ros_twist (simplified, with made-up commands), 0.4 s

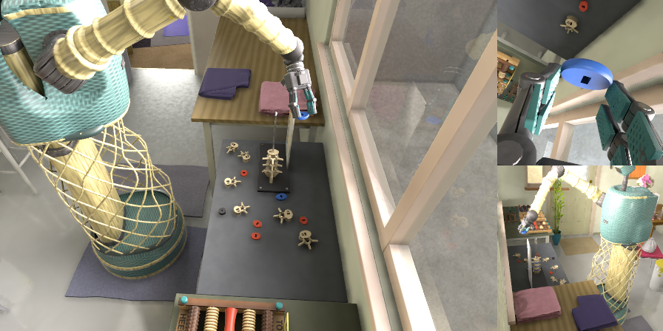R 848 -312 453, 11 -64 -76, 99 16 0, 51. Base. Camera 462 -1223 1171, 13 68 -72, 98 -19 0

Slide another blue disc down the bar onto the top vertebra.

twist: {linear: {x: -0.091, y: 0.096, z: 0.016}, angular: {x: 0.01, y: 0.01, z: -0.70}}
gripper: {position: 0.047}
cmd_vel: {linear: {x: 0.000, y: 0.000}, angular: {z: 0.000}}
